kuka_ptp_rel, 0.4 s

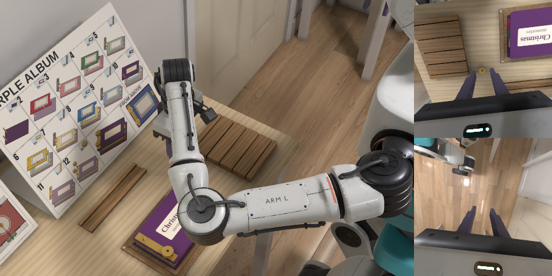R joints 126 82 -101 123 -71 108 -49, 320 -360 989, 0 0 -100, 100 5 0, 42. L joints 75 46 -68 95 81 -103 52, 490 253 867, -1 1 -100, -10 100 1, 42. Torso joints 291. Base. Camera -36 867 1915, 37 -51 -77, -80 -59 0

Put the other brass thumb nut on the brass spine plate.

L: PTP_REL {A1 -0.27, A2 0.18, A3 0.13, A4 0.31, A5 -0.17, A6 0.28, A7 1.42}
